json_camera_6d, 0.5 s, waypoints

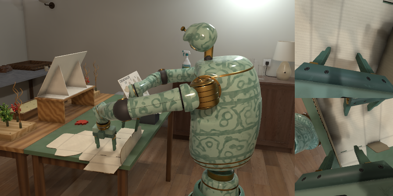R -95 158 1564, -17 94 30, -95 -23 20, 62. L -212 252 1505, 4 90 44, 96 9 -27, 80. Base. Camera 646, 2 -97 -25
{"right": {"position": [-0.095, 0.158, 1.564], "rotation": [-0.256, 0.248, -0.934, -0.952, -0.234, 0.199], "gripper": 0.062}, "left": {"position": [-0.212, 0.252, 1.505], "rotation": [0.283, -0.429, 0.858, 0.958, 0.091, -0.271], "gripper": 0.080}, "base": [0.000, 0.000, 0.000]}

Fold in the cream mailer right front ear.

{"right": {"position": [0.024, 0.141, 1.597], "rotation": [-0.260, 0.250, -0.933, -0.962, -0.148, 0.228], "gripper": 0.062}, "left": {"position": [-0.211, 0.258, 1.507], "rotation": [0.284, -0.427, 0.859, 0.958, 0.095, -0.270], "gripper": 0.080}, "base": [0.000, 0.000, 0.000]}
